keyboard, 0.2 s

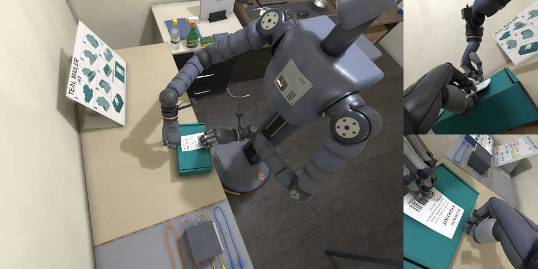R -16 841 359, 0 100 0, 19 0 -98, 0, tips 14 45 123, 22 50 125, 5 50 125, -13 51 122, -28 53 110. L 113 841 382, -75 65 -13, 63 76 16, 6, tips 16 -38 122, 20 -58 126, 4 -60 125, -13 -61 122, -28 -63 109. Base. Camera 1747, 11 90 43, 99 -12 0

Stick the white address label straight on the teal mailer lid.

R> w1 L> a1 f17 k1 e1 l3 z14 thumb 0 1 0 index 0 -4 0 little 0 -2 0
